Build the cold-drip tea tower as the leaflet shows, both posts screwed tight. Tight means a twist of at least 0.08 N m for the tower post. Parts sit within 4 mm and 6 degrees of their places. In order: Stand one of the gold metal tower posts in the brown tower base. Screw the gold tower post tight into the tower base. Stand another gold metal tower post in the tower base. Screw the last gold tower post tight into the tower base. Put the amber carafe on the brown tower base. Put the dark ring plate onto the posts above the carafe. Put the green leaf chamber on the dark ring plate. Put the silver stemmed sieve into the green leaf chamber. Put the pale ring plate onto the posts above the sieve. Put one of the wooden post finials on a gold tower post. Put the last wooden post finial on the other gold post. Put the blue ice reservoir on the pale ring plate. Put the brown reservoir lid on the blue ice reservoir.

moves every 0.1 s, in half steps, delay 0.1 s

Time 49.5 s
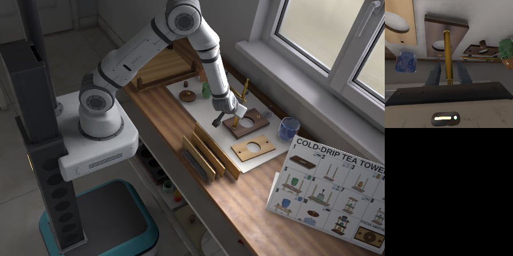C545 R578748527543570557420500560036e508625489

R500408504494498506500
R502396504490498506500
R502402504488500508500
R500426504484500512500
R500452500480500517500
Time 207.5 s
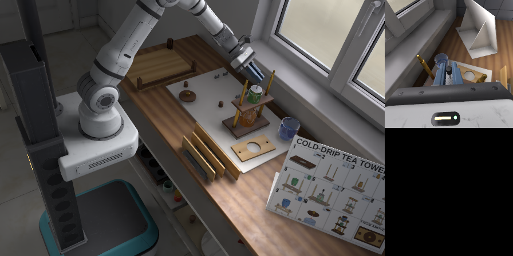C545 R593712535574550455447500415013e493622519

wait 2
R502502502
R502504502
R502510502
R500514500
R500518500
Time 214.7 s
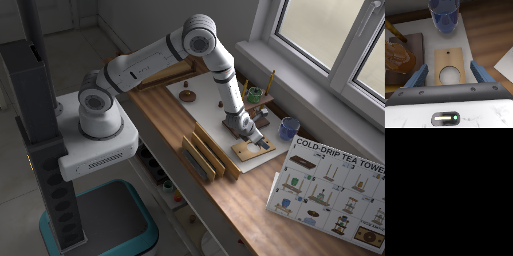C545 R601764504558574533550500413097e522639484

hold
R502508502
R504518504
R510534506
R512542508
R512544508
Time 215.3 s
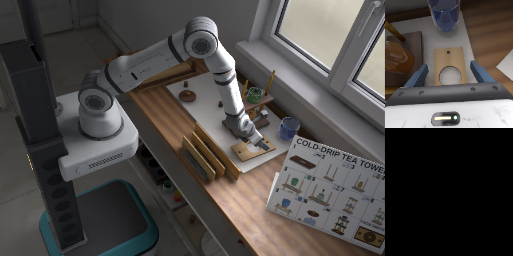C545 R602767504558574533550500413097e524642484

R510538506
R506526504
R504514502
R502504500
R500502500
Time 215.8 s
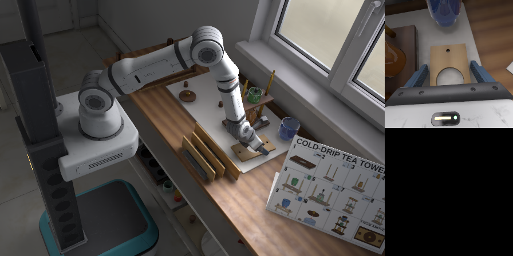C545 R605776506558574533550500413097e529649485

hold
hold
hold
R500498500500500502460
R500498500500500502460
R500498500500500500460
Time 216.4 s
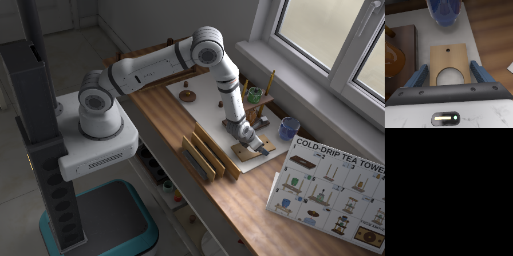C545 R605776506558575533550500413097e529649485

R500500498500500500460
R500500498500500500490
R500500500500500500490
R498500500500500500490
hold
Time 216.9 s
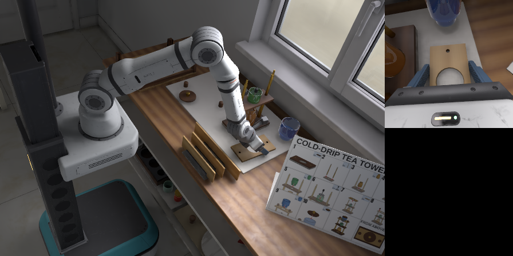C545 R605776506558575533550500413088e529649485

hold
R500500500
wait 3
R500494500
R500482500
R502458502
R502434504
R504410508
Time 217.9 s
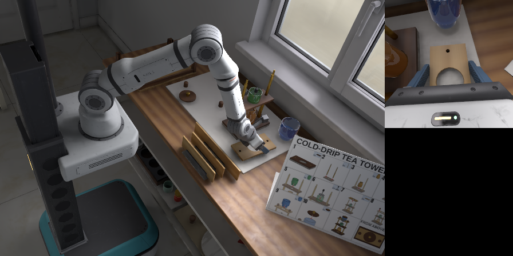C545 R605772506558575533549500413088e527646485

R502394510
R502384514
R500382516500498500500
R500382518
R498382518
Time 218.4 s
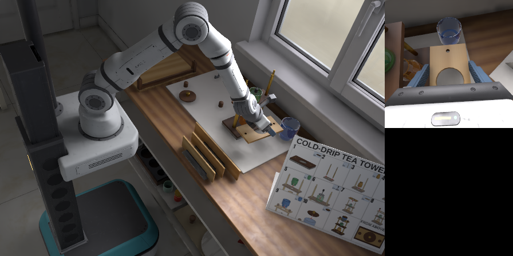C545 R605747509558575533550500413088e514630486

R497382520
R493384524500498500500
R489388530
R483392536500496500500
R475402549
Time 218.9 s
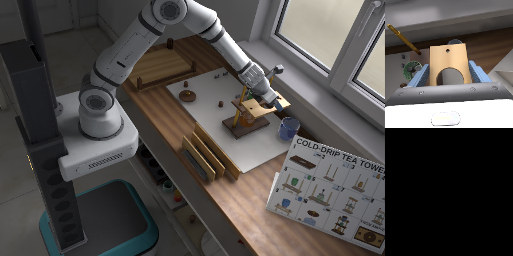C545 R604718514558574534551500414088e497617488

R468418561500496502500
R462444575500494502500
R458466579502492500500
R462484565502494500500
R469494543500496500500
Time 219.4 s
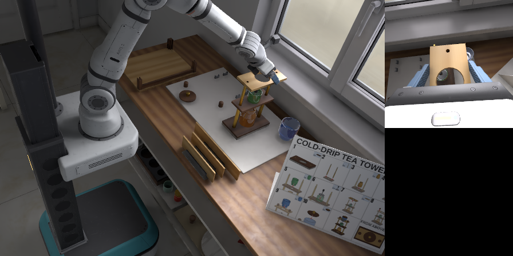C545 R596700530556574536555500416088e484611492

R485498520
R494500506
hold
hold
R506502504
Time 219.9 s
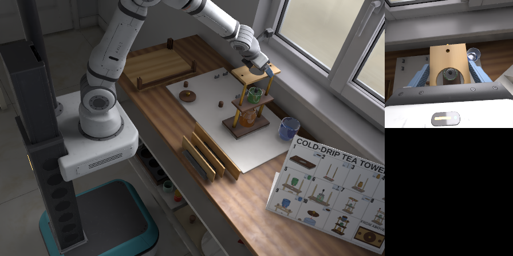C545 R592699536555574537556500417088e481610493

R514506510
R524510517
R531512521502498500500
R529514521
R522518515
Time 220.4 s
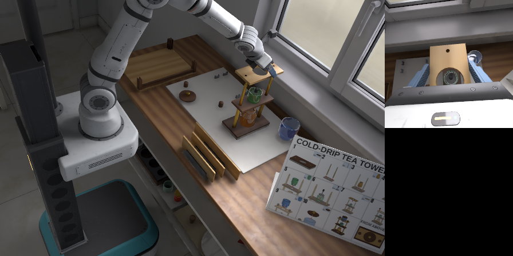C545 R597701539555574538557501418088e485612495

R512518508
R504518502
R500522500
R500526500
R500524500
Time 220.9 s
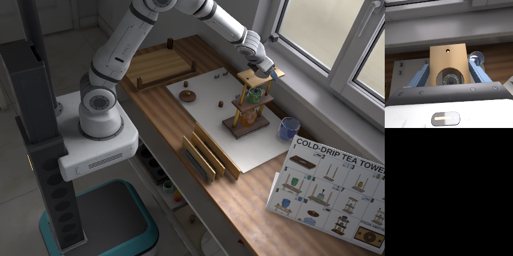C545 R599706541555574539557501418088e490614497

R500522498
R498516498
R500510500
hold
R500504500
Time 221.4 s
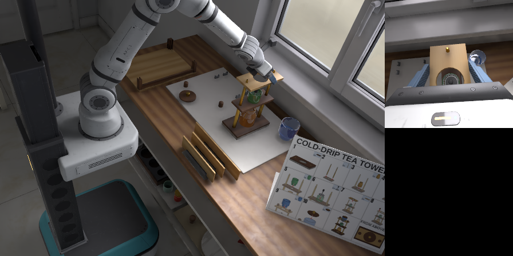C545 R599710541555574538557500418088e492615497

hold
hold
R500504500500500500516
hold
hold
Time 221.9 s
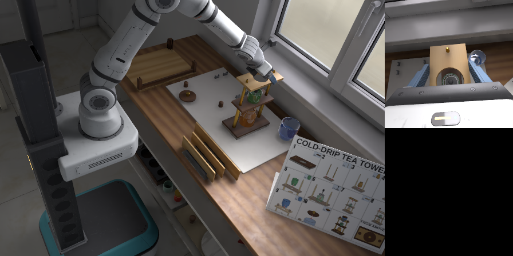C545 R599710541555574538557500418088e492615497

hold
hold
hold
R500498500
R498494498
R494486496
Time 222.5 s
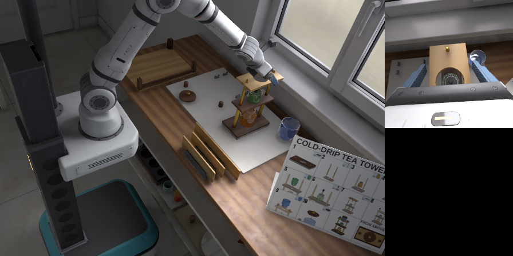C545 R599711541555574538557500418104e492616497

R488474492
R484460488
R480446485
R476442485
R480452487
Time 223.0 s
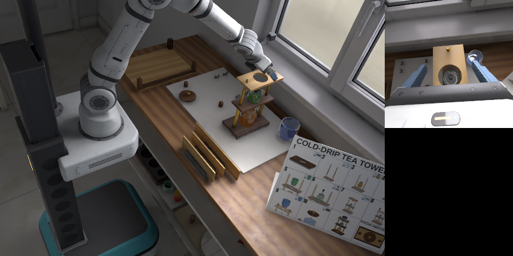C545 R596702538555574538557500418104e487612495

R486468490
R494484494
hold
hold
hold
R488502508500498502460
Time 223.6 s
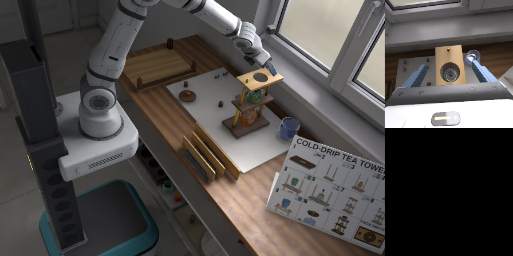C545 R593696537555574538557500418104e481610493

R473504519500498502460
R449506533500500500460
R431510546502504498460
R422520556506510496464
R424530560508518494500
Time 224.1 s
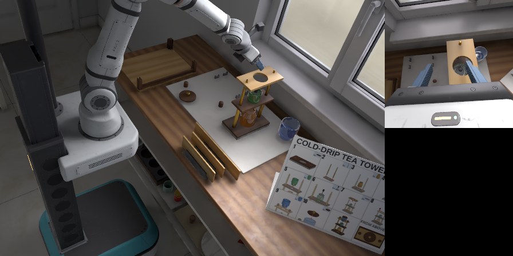C545 R582698544556574539556501417071e475608494

R432546558510526492500
R439558554510530490500
R449574547510530490500
R459586541510528490500
R471594533506526490500
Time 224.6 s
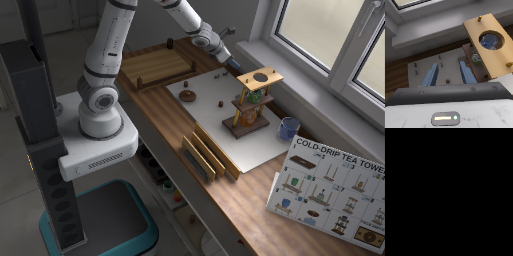C545 R567712557569566530536505407048e471607501

R479600527504524490500
R483604518502522492500
R484606514500518492500
R486606510498516492500
R488606506498514492500
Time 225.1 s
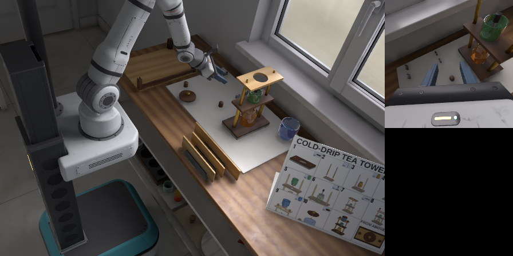C545 R561737562579559517518504402048e484618521

R488602504496510494500
R488594502494506496500
R488572502
R490548500496500502500
R494522498498500502500
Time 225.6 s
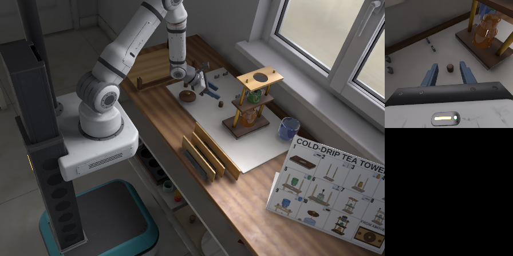C545 R559760564582557509511500401048e495636539

hold
R500500500
hold
hold
R504506500
R510514502
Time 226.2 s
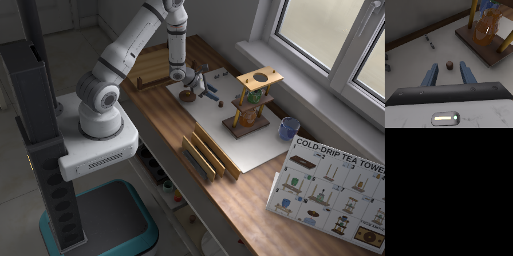C545 R558762563581558509511500401048e496638541

R518526502
R524534501
R526542501
R524540503
R520534503
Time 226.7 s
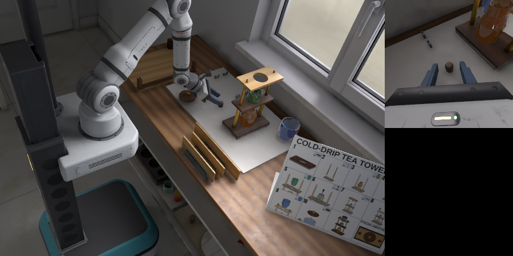C545 R563769564581558509511500401048e501644543

R516526502
R512518500
R506512500
hold
hold
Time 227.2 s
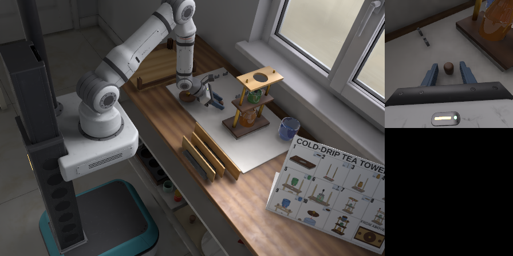C545 R567775564581558509511500401048e505650544

hold
R500500500500500500460
R500500500500500500460
R500500500500500500460
R500498500500500500462
hold
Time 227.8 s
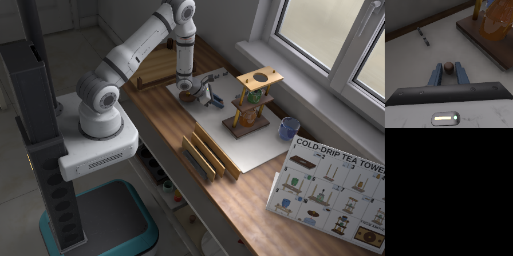C545 R567775564581558509511500401025e505650544

hold
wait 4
R500494500
R500486500
R504466500
R510446498
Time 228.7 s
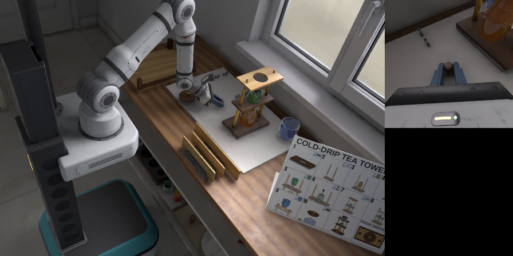C545 R567774564581558509511500401021e505649544

R518422498
R522406493
R528396493500502500500
R530394493
R532394493
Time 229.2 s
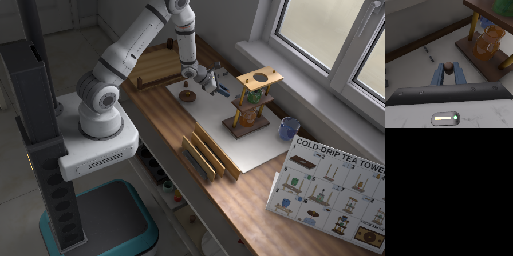C545 R571755563581558509511500401021e498634534

R534394491
R534394491
R536394491
R538396489500502498500
R542398487
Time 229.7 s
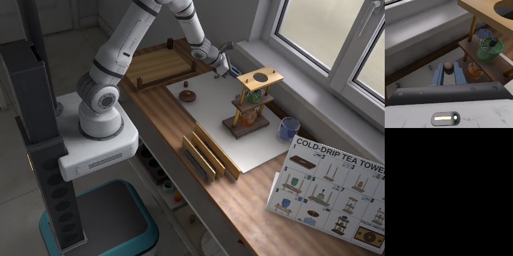C545 R579728561581558508510500401021e489620520

R548404483500502500500
R553410481
R565424472500502500500
R575442464
R579464456500502500500
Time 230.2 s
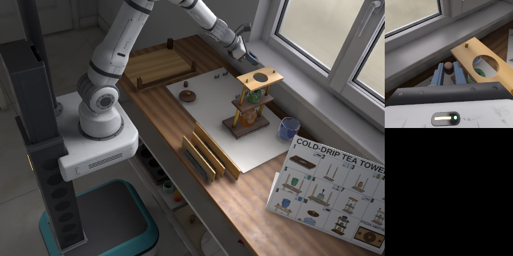C545 R592705557581558507509500400021e484614511

R575482452
R557494458500502498500
R537500469
R518500484
hold
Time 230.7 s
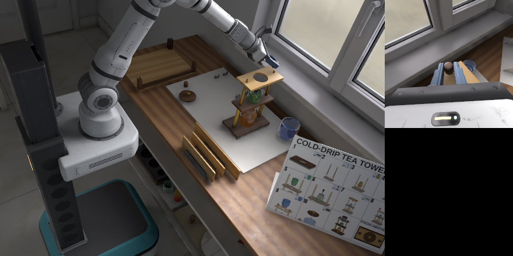C545 R608701547582557506507500400021e490617507

hold
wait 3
R498502500
R498506500
R498512500
R500516500
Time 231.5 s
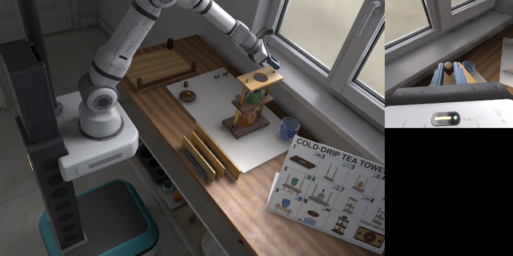C545 R608701546582557506507500400021e491617507

R500518500
R500518500
R500516500
R500514500
R500510500
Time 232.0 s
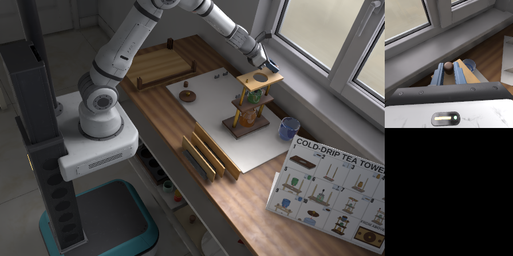C545 R608705546582557506507500400021e493618508

R498508500
hold
hold
R500500500500500502517
hold
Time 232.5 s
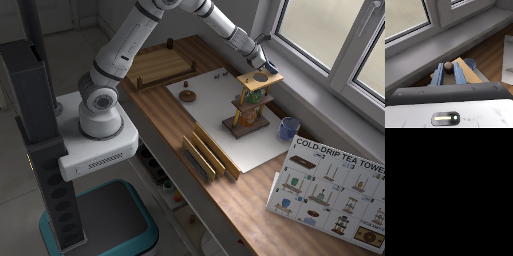C545 R608707546582557506507500400021e493619509

hold
hold
hold
hold
hold
R496494500
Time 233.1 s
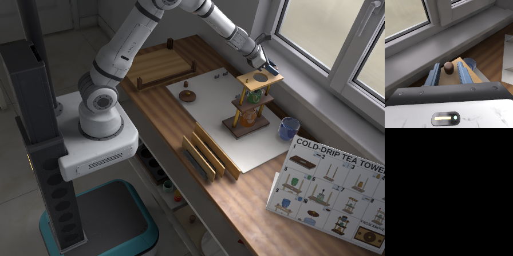C545 R608707546581558506507500400038e493619509

R492488500
R484476498
R476464497
R468454497
R464452497
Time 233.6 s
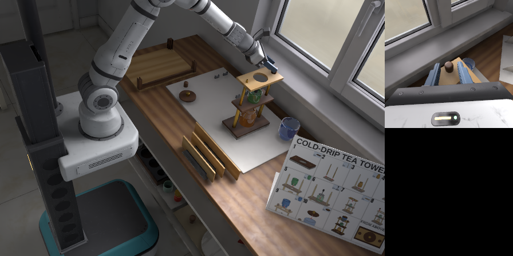C545 R605702546581558506507500400038e490616507

R470458499
R478470499
hold
hold
R500500500
